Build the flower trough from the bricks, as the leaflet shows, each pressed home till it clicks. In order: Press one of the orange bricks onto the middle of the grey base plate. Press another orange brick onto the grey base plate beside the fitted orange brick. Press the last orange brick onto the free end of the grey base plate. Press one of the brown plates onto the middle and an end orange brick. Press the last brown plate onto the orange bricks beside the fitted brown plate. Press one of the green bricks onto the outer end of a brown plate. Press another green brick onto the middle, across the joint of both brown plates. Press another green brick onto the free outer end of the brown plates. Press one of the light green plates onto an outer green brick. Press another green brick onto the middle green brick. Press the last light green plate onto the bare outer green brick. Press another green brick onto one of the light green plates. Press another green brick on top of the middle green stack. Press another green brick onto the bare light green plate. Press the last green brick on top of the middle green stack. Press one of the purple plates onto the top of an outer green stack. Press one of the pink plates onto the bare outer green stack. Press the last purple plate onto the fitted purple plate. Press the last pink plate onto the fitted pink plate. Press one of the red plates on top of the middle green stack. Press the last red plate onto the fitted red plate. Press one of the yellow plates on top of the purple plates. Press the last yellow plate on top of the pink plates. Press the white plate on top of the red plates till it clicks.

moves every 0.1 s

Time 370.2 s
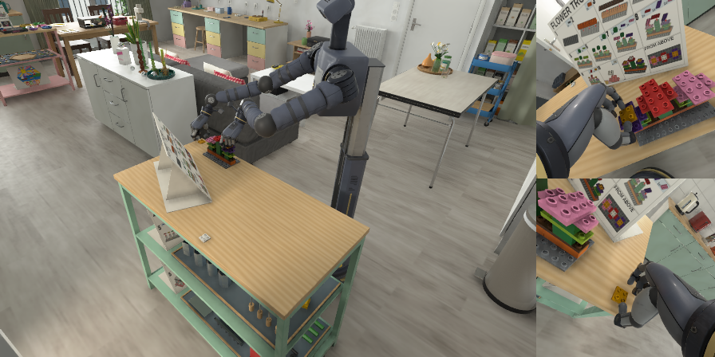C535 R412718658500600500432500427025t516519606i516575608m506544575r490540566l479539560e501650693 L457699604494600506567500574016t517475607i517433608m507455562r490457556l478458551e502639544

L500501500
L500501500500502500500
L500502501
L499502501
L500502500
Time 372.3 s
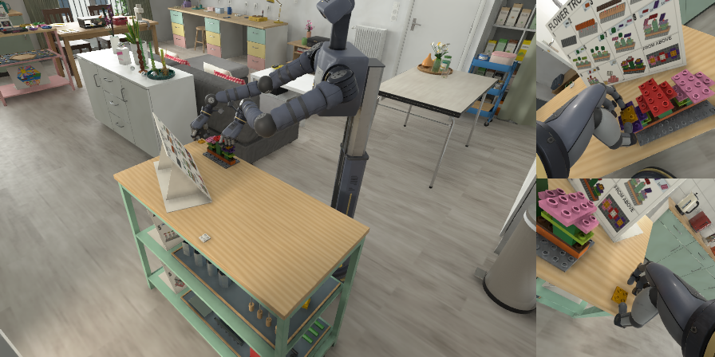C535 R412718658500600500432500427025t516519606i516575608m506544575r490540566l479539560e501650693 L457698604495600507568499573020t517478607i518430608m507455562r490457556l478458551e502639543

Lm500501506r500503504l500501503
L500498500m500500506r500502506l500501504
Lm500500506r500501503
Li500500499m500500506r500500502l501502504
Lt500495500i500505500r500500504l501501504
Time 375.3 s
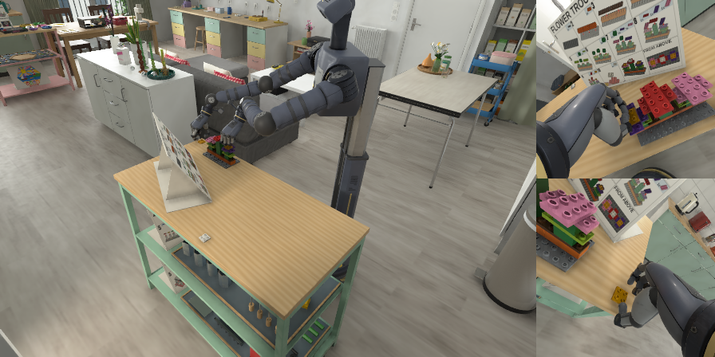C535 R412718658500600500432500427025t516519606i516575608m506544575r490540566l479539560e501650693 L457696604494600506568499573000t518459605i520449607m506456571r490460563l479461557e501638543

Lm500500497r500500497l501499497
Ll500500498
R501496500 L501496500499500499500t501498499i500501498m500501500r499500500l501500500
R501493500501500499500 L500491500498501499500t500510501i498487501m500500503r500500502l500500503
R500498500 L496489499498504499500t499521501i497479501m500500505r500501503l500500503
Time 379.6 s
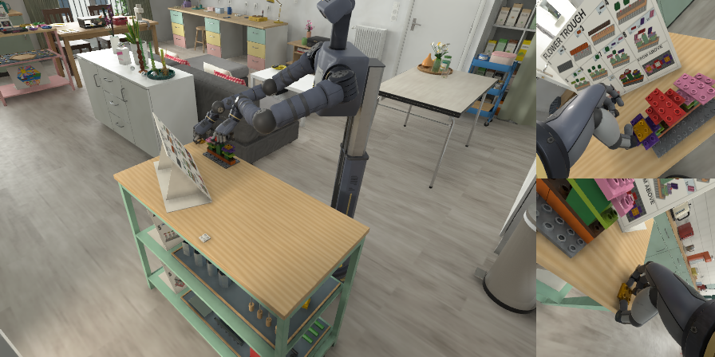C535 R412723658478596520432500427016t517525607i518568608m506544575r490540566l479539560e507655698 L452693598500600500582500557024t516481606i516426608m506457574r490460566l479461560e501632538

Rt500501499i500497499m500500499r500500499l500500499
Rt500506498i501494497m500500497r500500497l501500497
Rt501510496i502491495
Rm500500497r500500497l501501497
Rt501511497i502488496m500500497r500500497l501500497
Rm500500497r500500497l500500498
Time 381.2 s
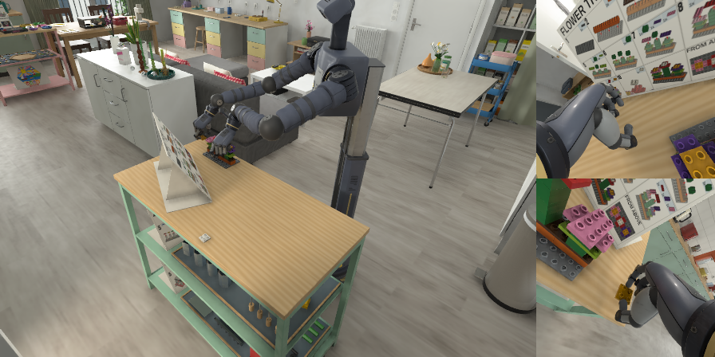C535 R416711651486598512433500426016t517525607i518567608m507545562r490542556l478542551e506653701 L452695572500600500566500575024t516481606i516426608m506457574r490460566l479461560e508632521

R517470469497500496500 L499505445500485500500e515495473
R520469469496501496500i500494497 L498505445500486500500e516496474
R522471470496501496500t500506497i500493497e498496503 L498507446500488499500e516498476
R523476470496501496500t500508496i501492496 L497507446499490500500e517497478
R521484473497501496500t500509496i501491496 L496507446499492500500e517496479
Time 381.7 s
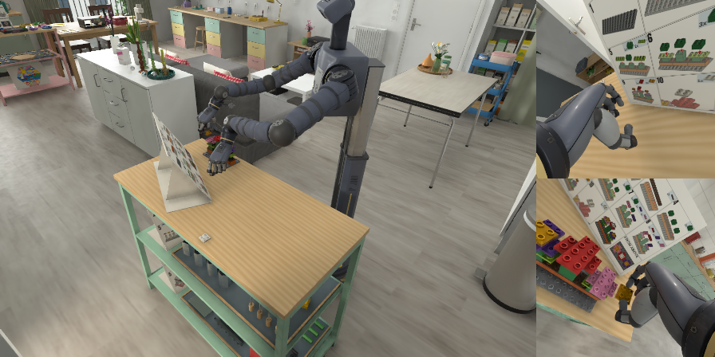C535 R427696634493600506432500427016t517525607i517567608m507545562r490543556l478542551e506651702 L451698542500600500546500589024t516481606i516426608m506457574r490460566l479461560e517630508

R519491476497501496500t500508497i501492497 L496507446500494500500e517496480
R513499483496501496500t500506497i501493497 L496508446e517496481
R506507492496500496500t500505498i501495498 L495509446e518496482
R501509499497500497500 L495511447499503500500e517496484
L494512448499506500500e516496486
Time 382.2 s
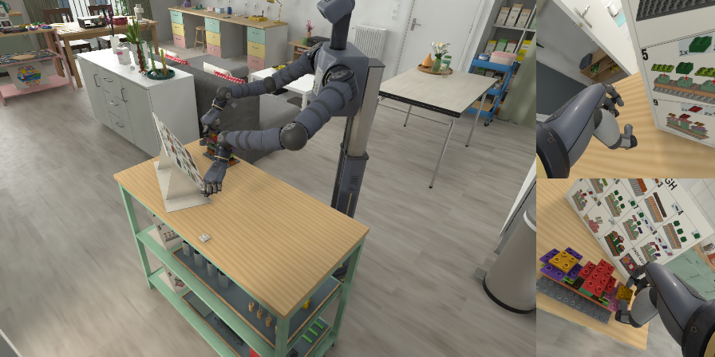C535 R433696627499600501431500428016t517525607i517567608m507545562r490543556l478542551e506653700 L449702515500600500541499591024t516481606i516426608m506457574r490460566l479461560e526628498

L494512448500508501500
L494513448500511501500
L495515447500514501500
L497516448500516500500
L498514452500515501500
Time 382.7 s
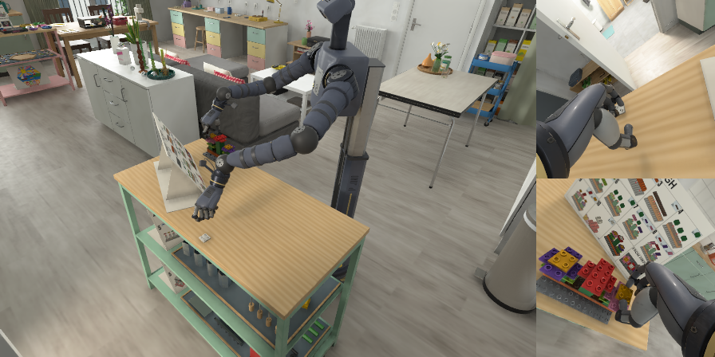C535 R433696627500600500431500428016t517525607i517567608m507545562r490543556l478542551e506653700 L447711484501600500561499579024t516481606i516426608m506457574r490460566l479461560e534628493

L500513457500512501500e505500497
L500512469500508501500
L500512484
L500510496
hold
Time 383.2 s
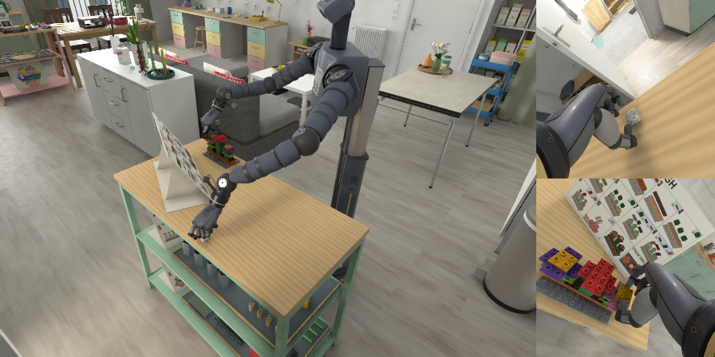C535 R433696627500600500431500428016t517525607i517567608m507545562r490543556l478542551e506653700 L447717470500600500571500571024t516481606i516426608m506457574r490460566l479461560e535629493

hold
hold
hold
hold
R499504501496500496500
R498508501494499493500 L500500500
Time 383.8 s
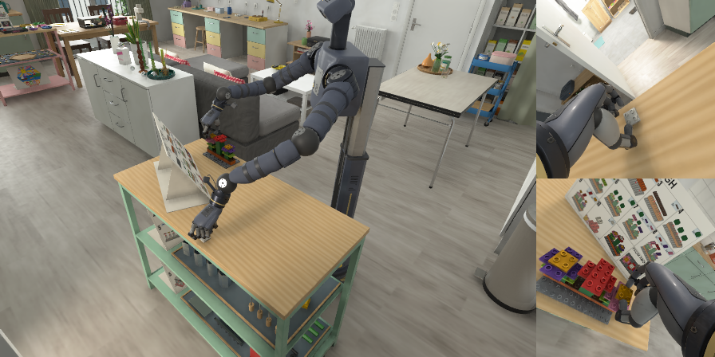C535 R433697627502600498431500428016t517525607i517567608m507545562r490543556l478542551e506653700 L447718470500600500570500571024t516481606i516426608m506457574r490460566l479461560e535630493

R499506501495499495500
hold
R500500501
hold
hold
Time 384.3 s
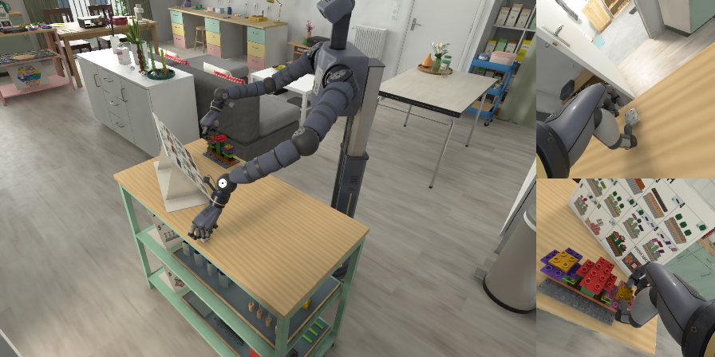C535 R433699627507600494432500427016t517525607i517567608m507545562r490543556l478542551e506653699 L447718470500600500570500571024t516481606i516426608m506457574r490460566l479461560e535630493

R500500501
R500501501500501499500 L500500500
R500502501
R500502501500500500500
R500502500
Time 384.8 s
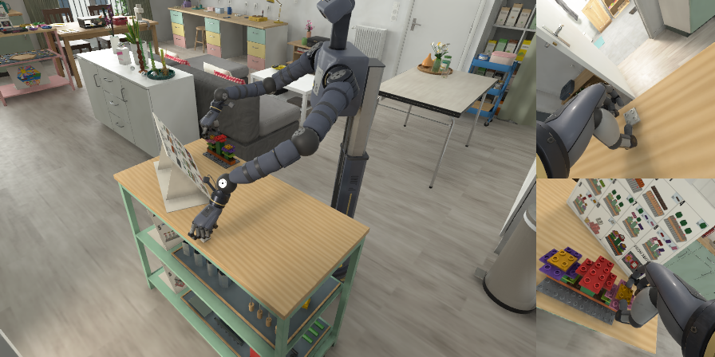C535 R433699627507600494431500428016t517525607i517567608m507545562r490543556l478542551e506654699 L447718470500600500570500571024t516481606i516426608m506457574r490460566l479461560e535630493

hold
Rt499505498i501494497
R501502499t499506497i501492496
Rt499507497
R500502500t500508497i502490496
Rt500507497i502491496
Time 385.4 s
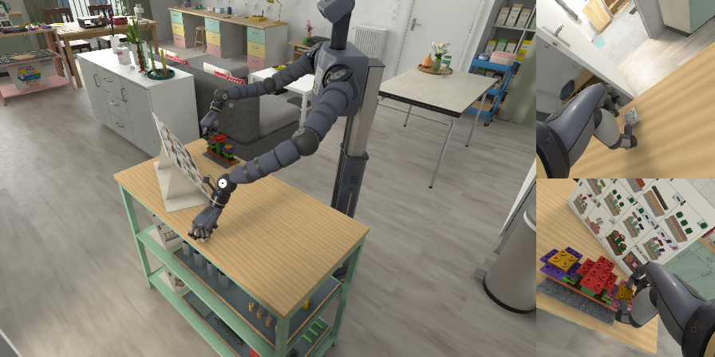C535 R433699627507600494431500428016t517525607i518567608m507545562r490543556l478542551e506654699 L447718470500600500570500571024t516481606i516426608m506457574r490460566l479461560e535630493

Rt500508497i502490496
Rt500510496i502489495
Rt500511496i502488495
Rt500508497i501491496
Rt500503499i500497499
R500500500t500499500i500501500
R500498500t500497500i500502500
R500496500t500496500i500504500
R500492500m500499502r500499502l500499501
R500491501i499503500m500499507r500498504l500498504
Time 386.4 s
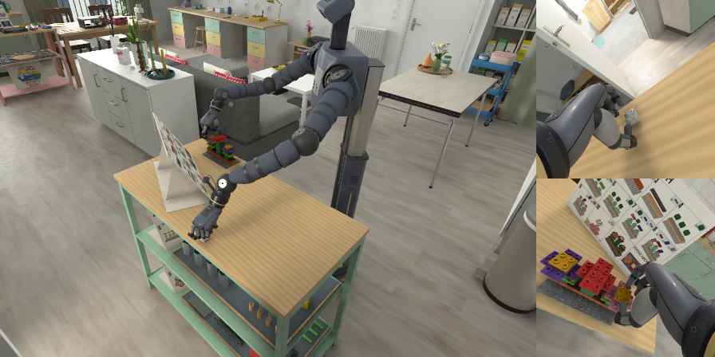C535 R433697627507600494431500428021t517521607i517571608m507544563r490543557l478541551e506653699 L447718470500600500570500571024t516481606i516426608m506457574r490460566l479461560e535630493

R500494501m500499509r500497505l500499503
Rm500499507r500499506l501499505
Rm500500505
Rr500501503l500500503
Rt500505500i501496500m500500502r500499503l500499503
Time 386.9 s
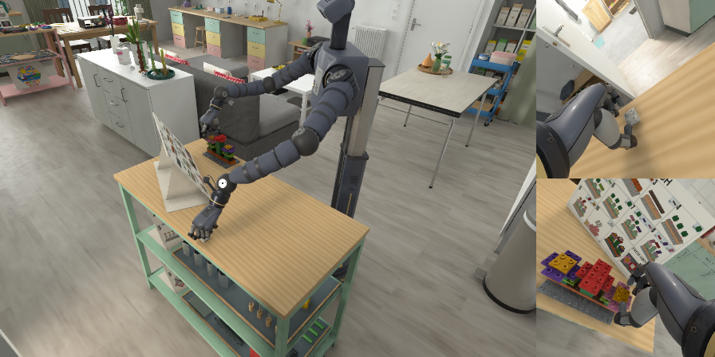C535 R433696627507600494431500428021t517521607i517572608m507543573r490541564l478540558e506653699 L447718470500600500570500571024t516481606i516426608m506457574r490460566l479461560e535630493

R501499500i501495500
R501498500i500495500
R500499500t500502499i500495500
Ri500495500
R500501499t500502500i500495500
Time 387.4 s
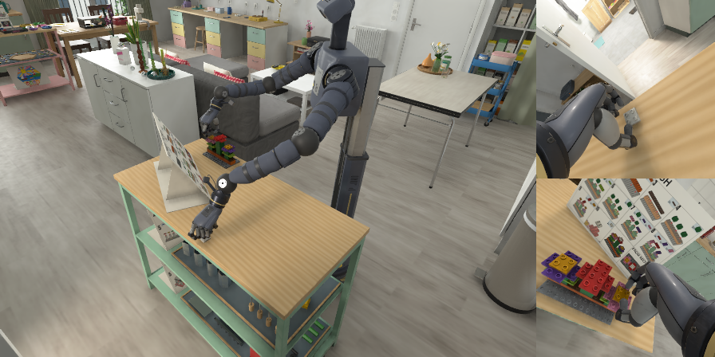C535 R433696627507600494431500428012t517527606i518564608m507543574r490540566l478539559e506653699 L447718470500600500570500571024t516481606i516426608m506457574r490460566l479461560e535630493

R501502499t500503500i500495500
R501504500t501504500i501495500
R500506500t501504500i501495500
R500508500t500504500i500495500
R501511501t500503500i501495500
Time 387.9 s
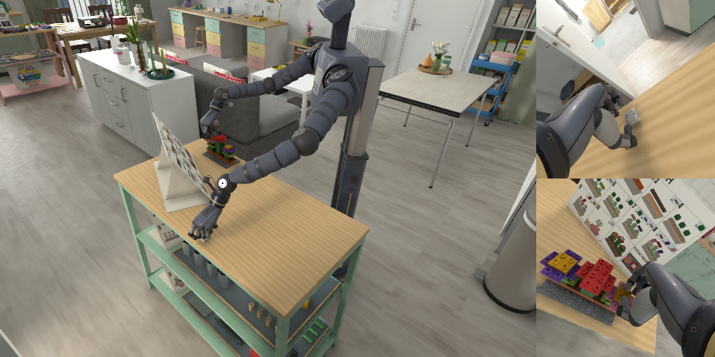C535 R433698627507600493431500428002t518533606i519556607m507543574r490540566l478539559e506653699 L447718470500600500570500571024t516481606i516426608m506457574r490460566l479461560e535630493

R502515502t500503500i501495500
R502519502t500503501
R503524503t500504500i500497501
R504526503t500503501
R504527503
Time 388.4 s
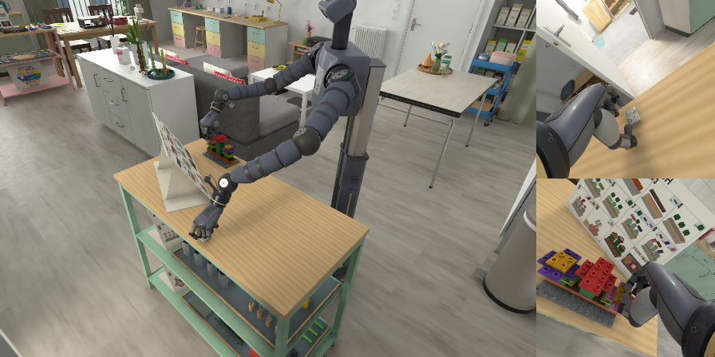C535 R432699626505600491431497428000t518537604i520552605m507543574r490540566l478539559e507654698 L448717470499600500570500571024t516481606i516426608m506457574r490460566l479461560e535630493

R504525504t500503502
R504519503
R504512503i499503503
R503503503t500502502
R503496502t500502502i499503503
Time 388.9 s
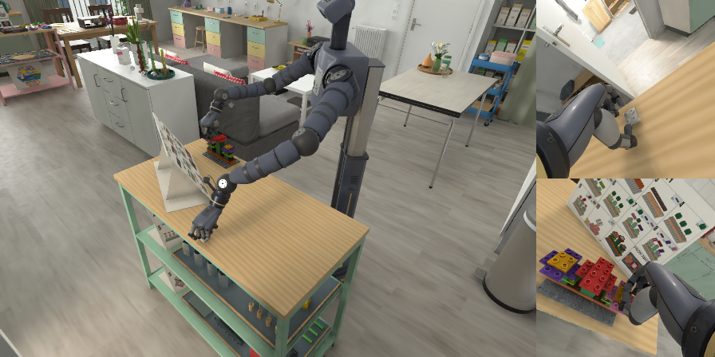C535 R433699627507600493431499428000t518540605i519554606m507543574r490540566l478539559e507654699 L447718470500600500570500571024t516481606i516426608m506457574r490460566l479461560e535630493

R501493501t499503501
R500492501t500502499i500498500
R500495500t501506496i501493497m500500498r500501498l501501498
Rt502509494i502490494m500500497r500500497l501501497
Rt501510494i502490494m500500497r500500497
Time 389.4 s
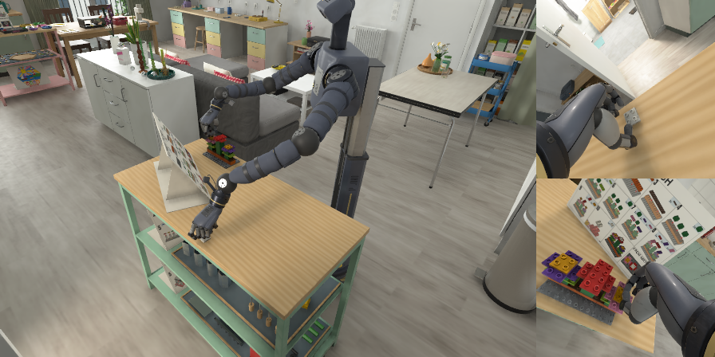C535 R433697627507600494431500428000t518542606i519553607m507543572r490540564l479539558e506653699 L447718470500600500570500571024t516481606i516426608m506457574r490460566l479461560e535630493

Rm500500497r500500497l501500497
Rt501509495i501492496l500500498
R501497500501500501500t500502499i500499498m500500499r500500499l501500500 L501496500500501500500
R501495500502500502500t499489501i498512501m500500503r500500502l500500502 L501493500
R500494502503501503500t498479501i497521501m500500505r500501504l500499503 L500498500500501500500
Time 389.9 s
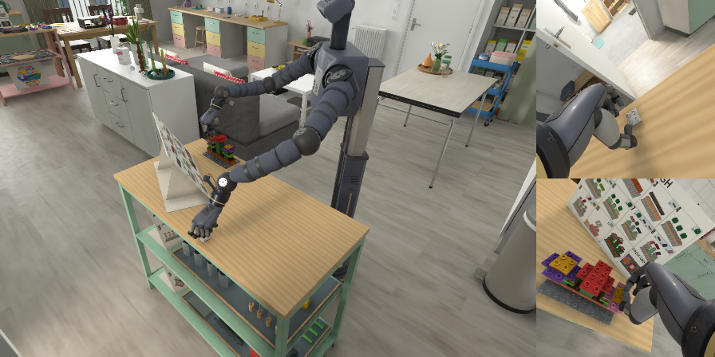C535 R433695627505600496431500428000t517537606i519559607m507543571r490540563l479539557e506653699 L447716470500600500571500570024t516481606i516426608m506457574r490460566l479461560e535629492

R499494504503503503500t499479501i497519501l500500502 L500506501
R498498504503503503500t500487501r500500502l500500502
R499502503503501503500t500495500r500499501 L500502501
R500502502l500500501 L500500500
R500501501t500499499l500500501
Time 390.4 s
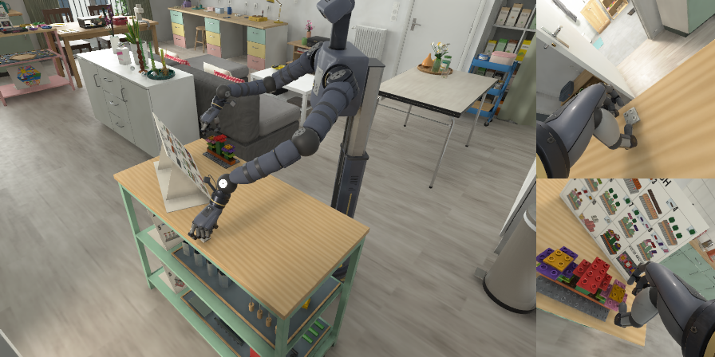C535 R432695629500600500429500430024t516520607i516574608m507543574r490540566l479539559e506653701 L447718470500600500571500570024t516481606i516426608m506457574r490460566l479461560e535630493

hold
hold
L500507500
L500513500499499500500
L500513500
L500510500
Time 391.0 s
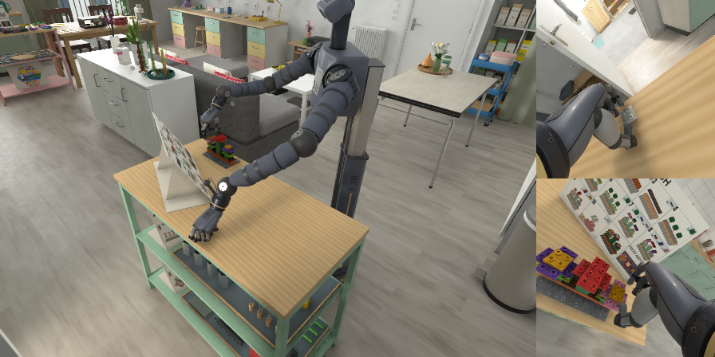C535 R432695629500600500429500430024t517519606i516574608m507543574r490540566l479539560e506653701 L447721470500600499571500571024t516481606i516426608m506457574r490460566l479461560e534632495

hold
L500501500
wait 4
L500500501
hold
hold
hold
Lt500496500i500505500
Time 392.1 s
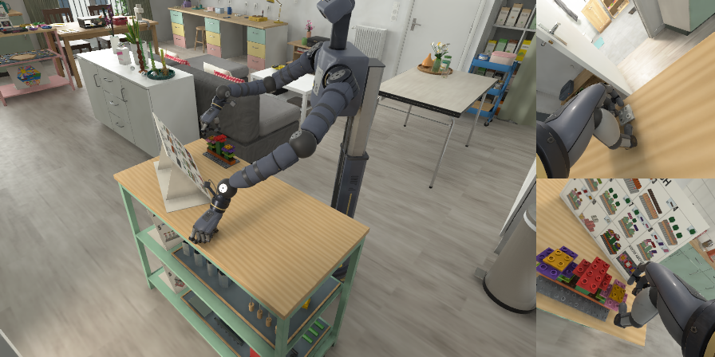C535 R432695629500600500429500430024t517519606i516574608m507543574r490540566l479539560e506653701 L447723470500600499571501571024t516481606i516426608m506457574r490460566l479461560e533633495

hold
Li501505500
Li501505500
Lt501497500i501505500
Li500505500
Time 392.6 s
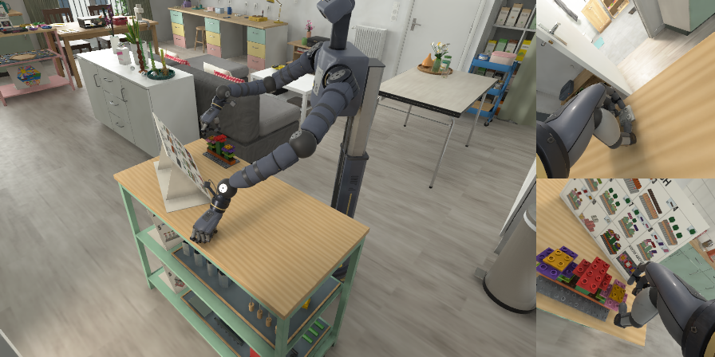C535 R432695629500600500429500430024t517519606i516574608m507543574r490540566l479539560e506653701 L447723470500600499571501571016t517476606i518433608m506457574r490460566l479461560e533633495

Lt500499499i500502499
Lt500495498i501505497m500500498r500499498l500500498
Lt501491497i502509495m500500497r500500497
Lt501490497m500500497r500500497l501500497
Lt501489496i502512495m500500497r500500497
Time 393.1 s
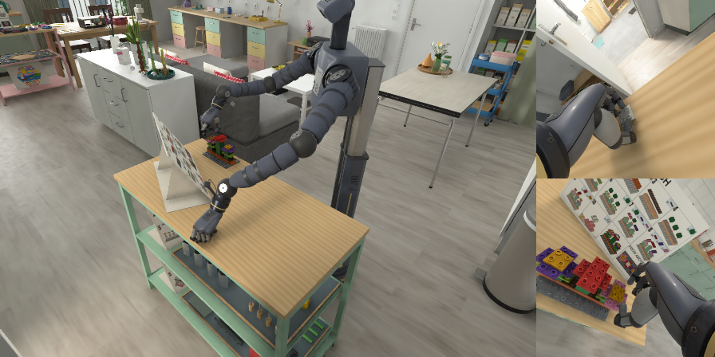C535 R432695629500600500429500430024t517519606i516574608m507543574r490540566l479539560e506653701 L447723470500600499571500571015t517475607i518433608m506457571r490460563l479461557e533633495

R502499503500502500500 L500498500m500500497r500500497l501499497
R504497508500503500500 L500495500m500500497r500500497
R507494518500506500500 L500488503m500500497r500500497l500500498
R510492528500511500500 L501481507500499500500m500500497r500499497l500500498
R513490536500513500500 L502478516500496500500
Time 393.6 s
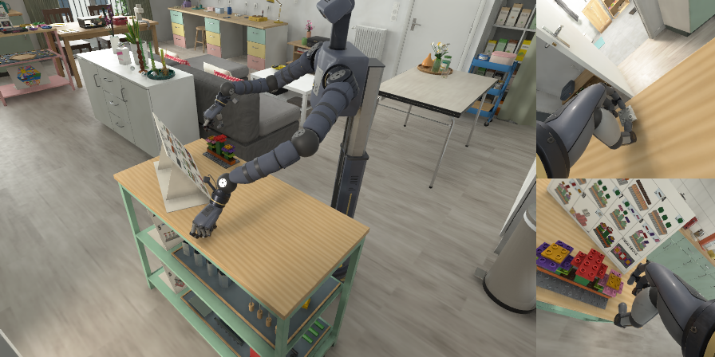C535 R435693636500600500422500437024t517519606i516574608m507543574r490540566l479539560e510653707 L447719472500600499571500571015t518475607i518433608m506457566r491460559l479460554e535630493

R515489543500512500500 L503478528500492500500t500490496m500500497r499499498l500499498e502488494
R514490548501509500500e521490537 L503479539501489500500
R512490549500505500500 L504481546500486499500
R511491546500503499500 L504483551500486499500m500499499r500499499l500499499
R510493541 L504484553500487500500
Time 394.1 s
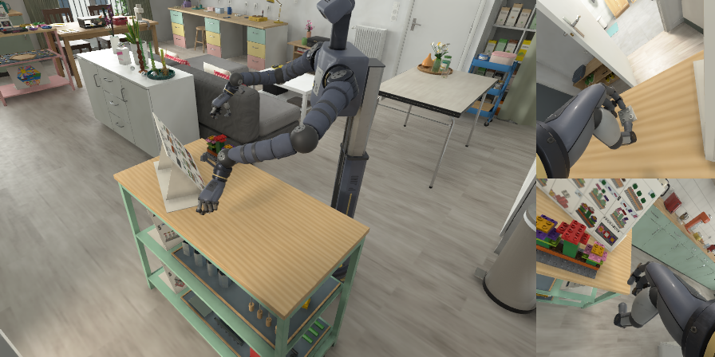C535 R442687663500600500414500450024t517519606i516574608m507543574r490540566l479539560e522648726 L449707495500600499552501585015t518475607i518433608m506456563r490458556l478459552e534627493

R508497531 L503486554500489500500
R506501520 L503488554501491499500e479502516
R503503510 L502489554501492499500e477501518
R500502504 L501489554500494499500
R500501501 L501490555500497499500
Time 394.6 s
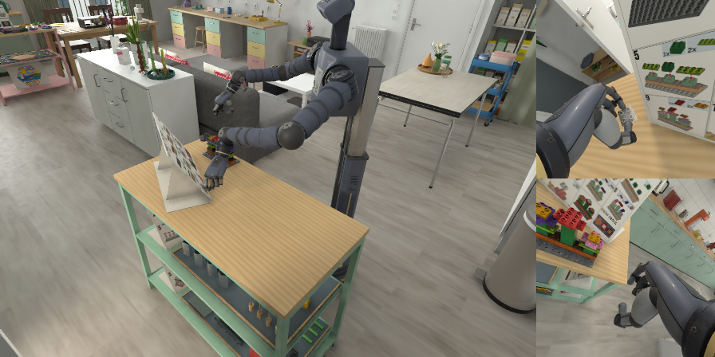C535 R444687671500600500414500449024t517519606i516574608m507543574r490540566l479539560e527645733 L449701521500600500540500592015t518475607i518433608m506456563r490458556l478458551e523628501

L500490555
L500490554e478503526
L500490554500501500500e477500528
R500500500 L499490554500503500500
L498491554500505499500t499489495m500499500r500499499
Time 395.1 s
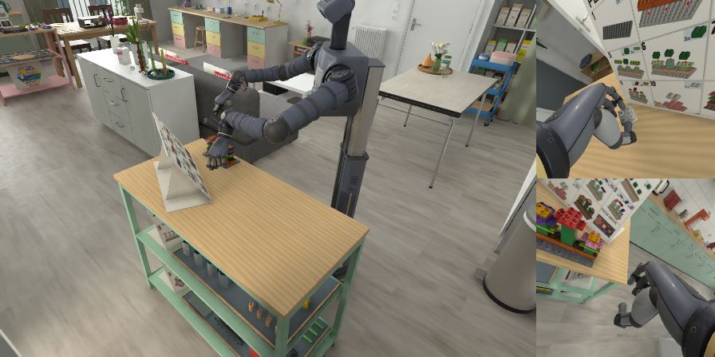C535 R444687671500600500414500449024t517519606i516574608m507543574r490540566l479539560e527645733 L449695551500600500541500591015t518475607i518433608m506456563r490458556l478458551e511630515

L498491554500507499500
L497491554501508500500
L497491554501508500500e483498535
L498491554500509500500e484496536
L498492554500510500500e486497538
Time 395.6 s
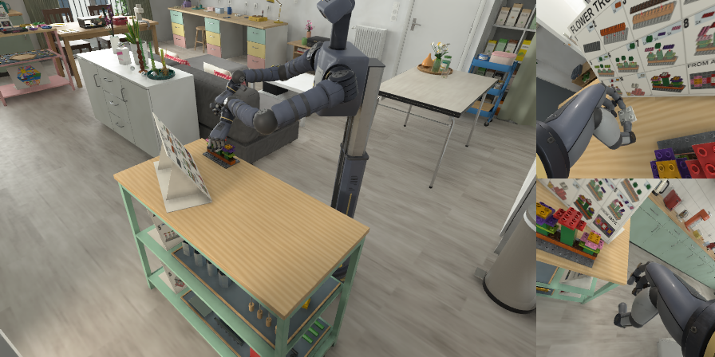C535 R444687671500600500414500449024t517519606i516574608m507543574r490540566l479539560e527645733 L447690583500600500555500583016t516475607i518433608m506455563r490457555l478458551e502631533

L498493554500510500500e488498539
L498493553501510500500e490498539
L498494551501510500500e493498538
L499496545500508500500e496498536
L501498538500505501500e498499531
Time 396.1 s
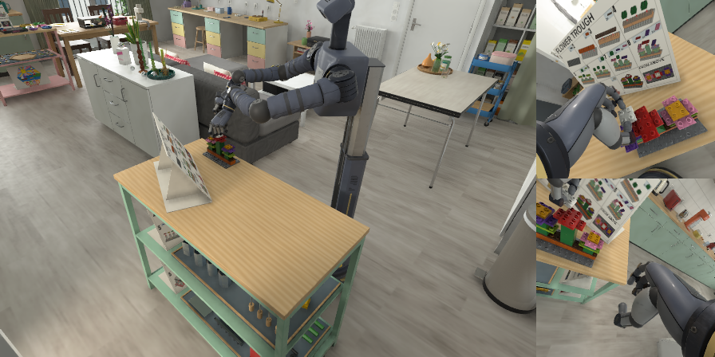C535 R444687671500600500414500449024t517519606i516574608m507543574r490540566l479539560e527645733 L445687610501600500568499573016t516475607i518433608m506455563r490457555l478458551e497629554

L501502526501503501500
L500509512
L500510503
L500506500500500500500
hold
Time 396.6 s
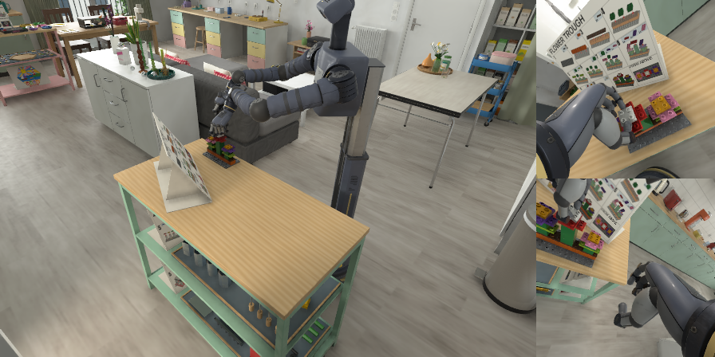C535 R444687671500600500414500449024t517519606i516574608m507543574r490540566l479539560e527645733 L445690615500600500570499572016t516475607i518433608m506455563r490457555l478458551e497631561

hold
hold
L501500499503499503500
L501500498507499506500
L501500498508499507500
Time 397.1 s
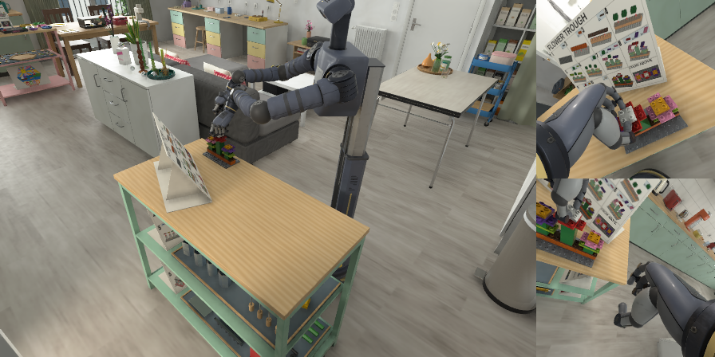C535 R444687671500600500414500449024t517519606i516574608m507543574r490540566l479539560e527645733 L445690615496600505569499572016t516475607i518433608m506455563r490457555l478458551e497632558

L501501498508499507500
L501501499508498507500
L501501500507498507500
L501500500504499505500
hold
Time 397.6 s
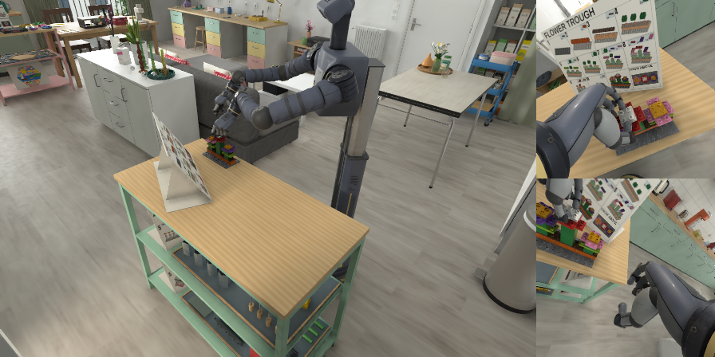C535 R444687671500600500414500449024t517519606i516574608m507543574r490540566l479539560e527645733 L445690616483597517567499574016t516475607i518433608m506455563r490457555l478458551e499635551

L500500499
hold
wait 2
L500501500501501500500
L499502500502501501500
L499502499
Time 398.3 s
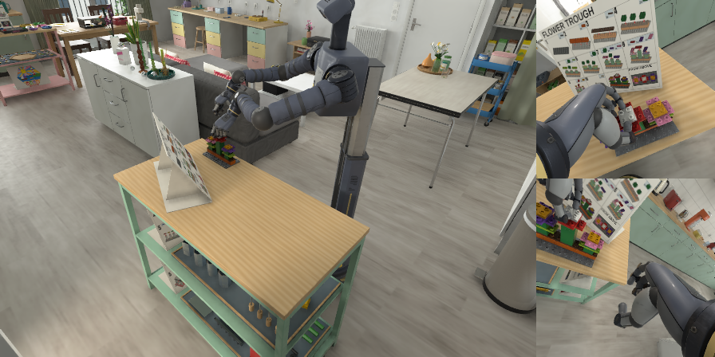C535 R444687671500600500414500449024t517519606i516574608m507543574r490540566l479539560e527645733 L445691615483597518568498573016t516475607i518433608m506455563r490457555l478458551e499636550

L500502500
hold
L501502500
hold
L501502500
hold
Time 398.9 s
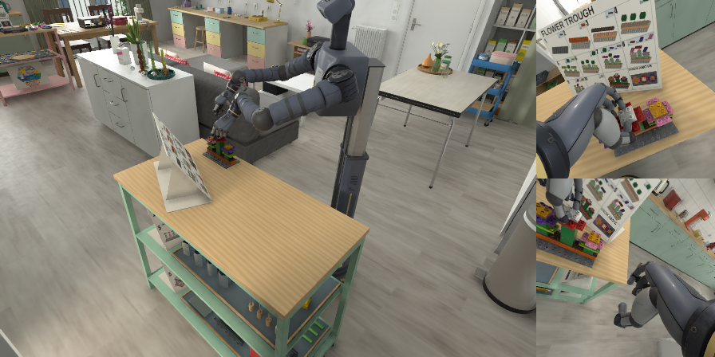C535 R444687671500600500414500449024t517519606i516574608m507543574r490540566l479539560e527645733 L445691615482597519568498573016t516475607i518433608m506455563r490457555l478458551e499636550

L501503500
hold
hold
L501502500499500500500
L501501501498500500500
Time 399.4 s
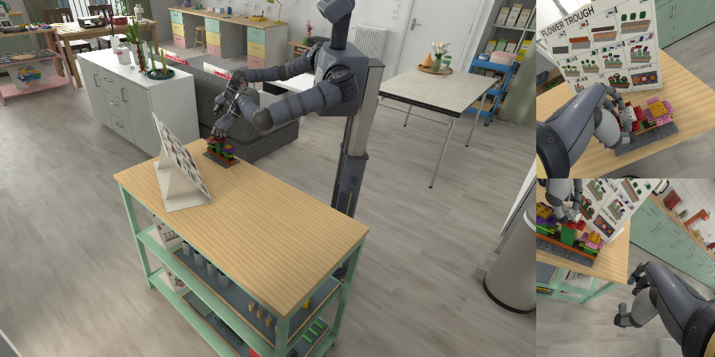C535 R444687671500600500414500449024t517519606i516574608m507543574r490540566l479539560e527645733 L445692615482597518568499573016t516475607i518433608m506455563r490457555l478458551e499636550

L501502501e498496504
Le499498502
L500503501
hold
L500503500
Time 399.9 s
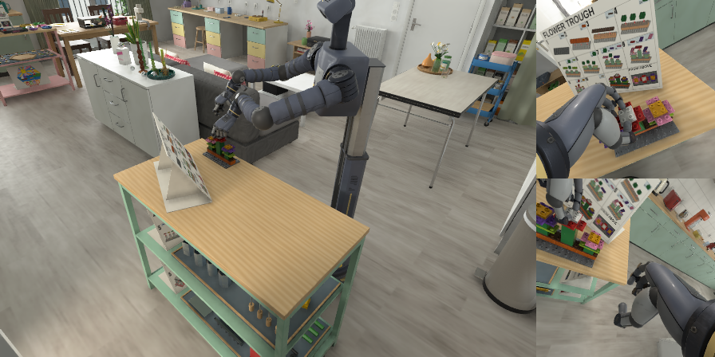C535 R444687671500600500414500449024t517519606i516574608m507543574r490540566l479539560e527645733 L445692615482597517568500573016t516475607i518433608m506455563r490457555l478458551e499635551

L500504499
hold
L500504500
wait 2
Lt501495498i501506498
L500503500t500499500i500501500
L500501500t500502500i500499500
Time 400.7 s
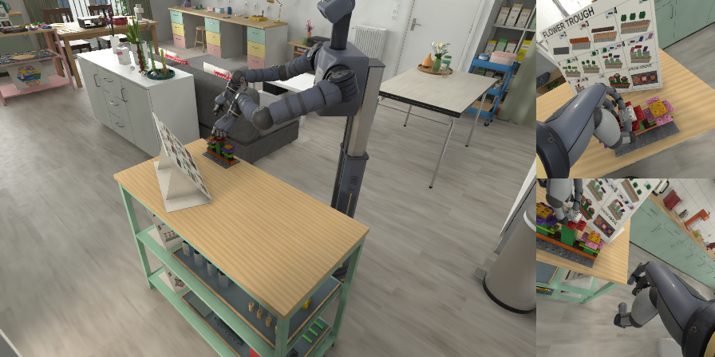C535 R444687671500600500414500449024t517519606i516574608m507543574r490540566l479539560e527645733 L445692615482597517568500573016t517475607i518433608m506455563r490457555l478458551e499635551

L500498500t499503500i499497500
L500493500t499504500i499496500
L500490500i500496500m500500501r500500501l500500501
L500493500t500501500i500498500m500501505r500501504l501502503
Lm500500506r500503505l501503504
